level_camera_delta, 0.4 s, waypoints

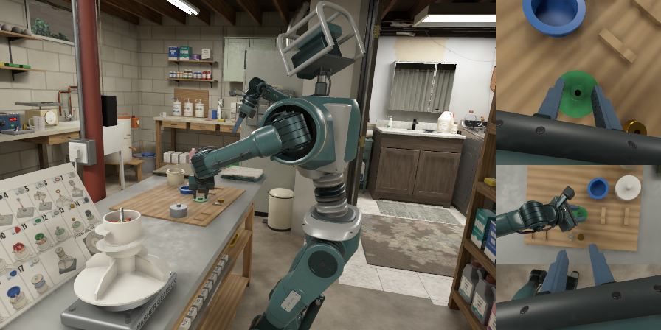R -47 163 1385, -42 91 2, 3 0 100, 31. L -196 478 1395, -12 82 56, 98 0 21, 39. Base. Camera 507, 1 22 97, 100 -5 0

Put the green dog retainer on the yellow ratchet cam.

L500500500500500500461 B500500500
